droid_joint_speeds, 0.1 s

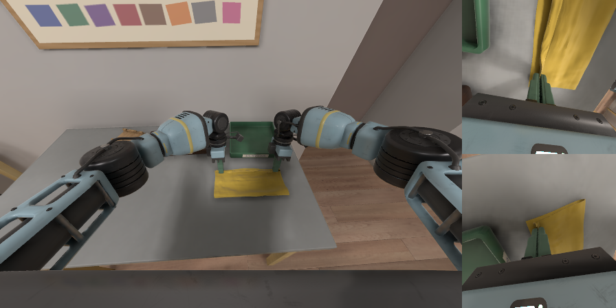R joints 106 22 -104 58 -75 84 -56, 563 -186 24, -29 5 -95, -96 -2 29, 1. L joints 98 3 -85 47 89 -91 -46, 556 40 24, -29 -6 -95, -96 -1 29, 2. Torso joints 422. Base. Head 0 49. Camera 184 0 547, 66 0 -75, 0 -100 0

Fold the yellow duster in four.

[0.00, -0.08, 0.02, -0.17, 0.01, 0.04, -0.08, 0.75, 0.02, -0.10, 0.01, -0.23, 0.00, -0.02, -0.13, 0.74, 0.000, 0.000, 0.000, 0.00, 0.00, 0.00]
